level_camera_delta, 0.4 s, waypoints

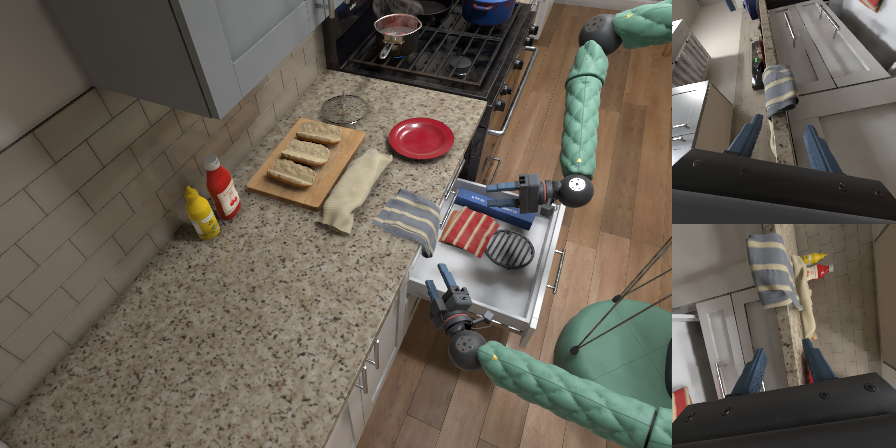R 361 918 842, -96 21 19, -20 -98 3, 50. L 179 957 610, -20 4 98, -39 91 -12, 58. Base. Camera 1366, -6 76 64, 100 8 0

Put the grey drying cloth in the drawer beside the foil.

R500500500 L479508515495512552500 B500500500
